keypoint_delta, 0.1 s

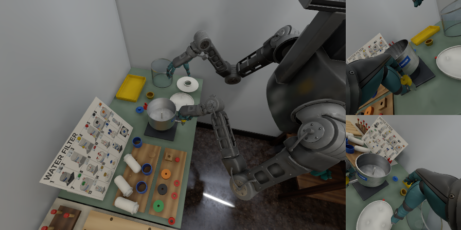R 57 605 691, 0 100 0, -99 0 -16, 96, tips 15 -12 123, 21 106 124, 4 106 125, -13 107 122. L 90 737 489, -13 99 4, 97 14 -20, 17, tips 15 -24 124, 15 -70 126, 7 -43 74, -10 -40 66. Base. Camera 1638, 3 82 57, 100 -3 0

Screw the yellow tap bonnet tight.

R500500499499500500499499500t500500500r500500500 L501501504494500496505502487t500497500i500504500m500500500r500500500 B500500500
